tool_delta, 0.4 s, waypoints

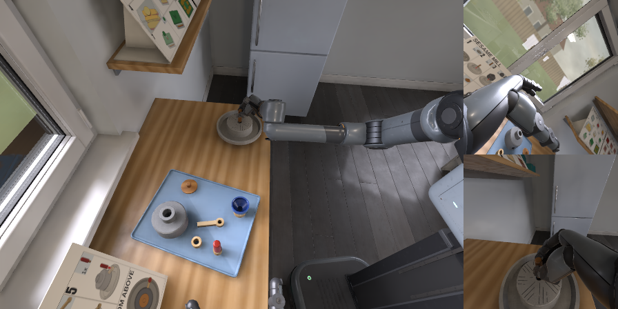R 46 668 730, -58 79 19, 25 -5 97, 9, tips 17 34 123, 25 61 124, 6 59 124, -14 43 57. L 10 380 40, -24 -4 97, 97 1 24, 96, tips 17 13 122, 29 -106 124, 6 -107 125, -18 -107 121. Camera 1653, 1 79 61, 100 -1 0

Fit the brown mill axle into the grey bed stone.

R494499508500501500491t501509497i500495498m500494497r500499500 L500500500
